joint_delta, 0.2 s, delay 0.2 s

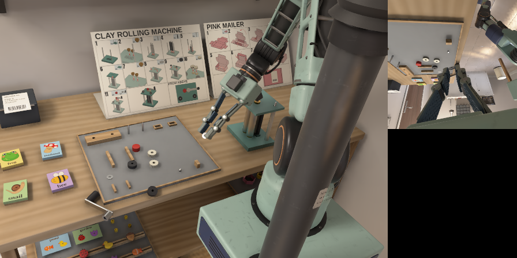R joints 34 32 7 116 33 63 21, 385 -25 141, -9 66 -75, -96 -26 -12, 16. Torso joints 417. Base. Camera -280 430 698, 70 -43 -57, -47 -88 9

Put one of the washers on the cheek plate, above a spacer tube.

R658585459410582667505496 B500500500
